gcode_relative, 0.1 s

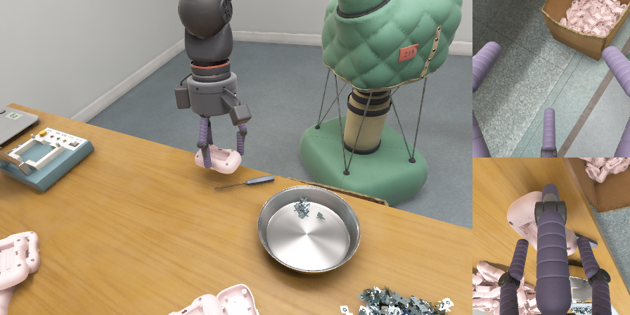R 453 -720 809, 15 -13 -98, -70 69 -20, 68. L 599 49 856, 6 -79 -62, -98 -17 13, 102. Camera 868 -761 1171, -72 12 -68, 29 95 -14

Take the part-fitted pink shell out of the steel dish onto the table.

T1 G91 G1 X-6.5 Y-4.5 Z-6.8 A0.0 B0.0 C0.0 S64.1
